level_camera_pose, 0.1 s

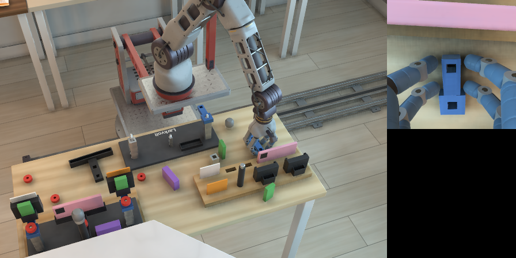R 241 1293 1089, 0 100 0, -92 0 -40, 30, tips 18 -23 146, 18 23 147, -18 23 147, -18 -23 146. Base. Camera 1311, 0 74 67, 100 0 0
R560823522500600500408500460030t500500500i500500500m500500500r500500500 B500500500

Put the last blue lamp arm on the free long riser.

R560823522501600500408500460021t500504500i500495500m500495500r500504500
